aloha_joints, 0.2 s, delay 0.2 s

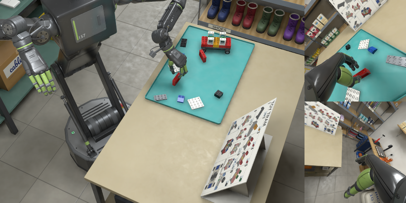R joints 6 114 31 118 -73 79 -142, 368 -326 1262, 0 0 -100, 100 0 0, 96, tips 15 -12 123, 21 106 124, 4 106 125, -13 107 122, -28 104 102. L joints 37 74 -64 136 24 -80 90, 369 304 889, 0 1 -100, -92 -39 0, 23, tips 15 -28 125, 24 -66 125, 6 -66 125, -10 -40 66, -22 -39 60. Torso joints 457. Base. Camera 1391 -532 2323, -52 34 -78, 58 81 -3
[0.642, 1.289, -1.126, 2.369, 0.423, -1.396, 1.567, 0.24, 0.015, -0.028, 0.125, 0.024, -0.066, 0.125, 0.006, -0.066, 0.125, -0.010, -0.040, 0.066, -0.022, -0.039, 0.060, 0.107, 1.989, 0.542, 2.051, -1.267, 1.378, -2.471, 1.00, 0.015, -0.012, 0.123, 0.021, 0.106, 0.124, 0.004, 0.106, 0.125, -0.013, 0.107, 0.122, -0.028, 0.104, 0.102, 0.457, 0.000, 0.000, 0.000]

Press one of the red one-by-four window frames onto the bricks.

[0.602, 1.263, -1.150, 2.335, 0.361, -1.375, 1.593, 0.14, 0.015, -0.034, 0.125, 0.024, -0.061, 0.125, 0.007, -0.061, 0.125, -0.010, -0.040, 0.065, -0.021, -0.039, 0.060, 0.108, 1.989, 0.542, 2.051, -1.267, 1.378, -2.471, 1.00, 0.015, -0.012, 0.123, 0.021, 0.106, 0.124, 0.004, 0.106, 0.125, -0.013, 0.107, 0.122, -0.028, 0.104, 0.102, 0.457, 0.000, 0.000, 0.000]
